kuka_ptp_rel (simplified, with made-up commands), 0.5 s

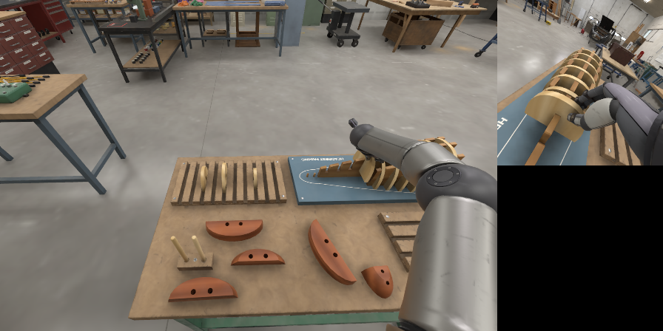R joints 110 37 31 55 -100 -61 128, 634 -461 146, 35 -13 -93, -11 -99 10, 7, tips 13 28 104, 20 48 106, 5 48 104, -8 37 47. Torso joints 834. Base. Camera 131 -5 647, 69 -2 -72, -3 -100 0

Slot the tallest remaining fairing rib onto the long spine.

PTP_REL {A1 -4.13, A2 -3.66, A3 -3.88, A4 -0.40, A5 -4.46, A6 0.80, A7 7.91}
GRIP(0.0)
